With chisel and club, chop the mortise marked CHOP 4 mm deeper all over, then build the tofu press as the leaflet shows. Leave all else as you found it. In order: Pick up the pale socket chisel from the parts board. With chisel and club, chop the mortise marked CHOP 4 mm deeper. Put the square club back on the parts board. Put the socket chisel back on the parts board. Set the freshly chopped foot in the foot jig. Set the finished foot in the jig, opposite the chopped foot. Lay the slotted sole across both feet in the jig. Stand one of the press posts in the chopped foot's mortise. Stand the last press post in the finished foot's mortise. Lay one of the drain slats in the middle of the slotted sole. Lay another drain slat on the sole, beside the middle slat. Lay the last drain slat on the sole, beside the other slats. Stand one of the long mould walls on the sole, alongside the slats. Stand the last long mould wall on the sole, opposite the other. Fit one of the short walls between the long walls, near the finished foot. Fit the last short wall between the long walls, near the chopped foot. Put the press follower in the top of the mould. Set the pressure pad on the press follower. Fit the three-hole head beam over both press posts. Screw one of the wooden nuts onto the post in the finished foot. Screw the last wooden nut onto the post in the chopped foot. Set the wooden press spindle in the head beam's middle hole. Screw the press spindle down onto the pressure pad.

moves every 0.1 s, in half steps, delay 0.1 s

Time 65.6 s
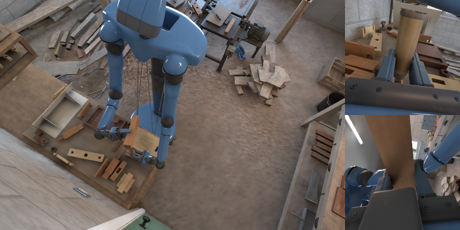C566 R450825352598479496520594472042e413834432 L444874332407500537537500593029e510835379

R516694490560516518500 L504510500
R514678494554514514500 L500514500
R500496502500500500500
R488340508456488486490
R488356502460488488490
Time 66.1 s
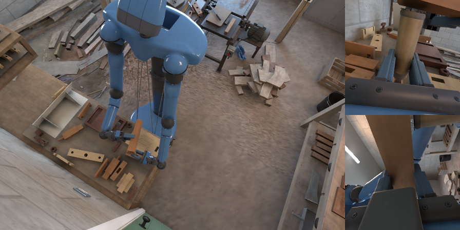C566 R452843352598485488513598488043e414835434 L445875331407499537537501593030e510833376

R502542494516502504490
R512688486560514516490
R506610494534508508500
R492416502476494494490
R484308506446486484490
